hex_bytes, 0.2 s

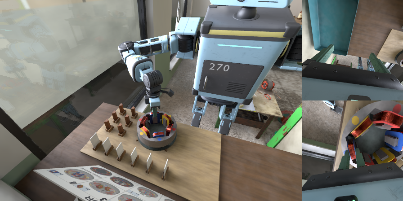R -8 523 546, 0 100 0, 12 0 -99, 19. L 556 246 101, 0 100 0, -92 0 39, 110. Base. Camera 1474, -3 63 78, 100 5 0

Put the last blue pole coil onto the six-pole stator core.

8087FD8007F37FB800BD8800800800800800800000800800800
